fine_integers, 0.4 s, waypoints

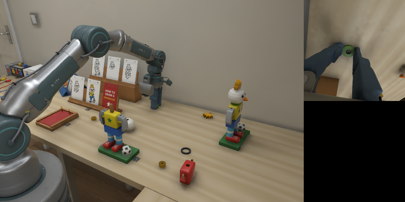R 621 332 772, -8 -8 -99, -70 -70 11, 31. Camera 258 -709 1329, 29 86 -43, 94 -33 -3
62105,33241,77192,28072,-11578,-660,3146

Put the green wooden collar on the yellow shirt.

61951,33057,78721,28312,-11829,-331,2158
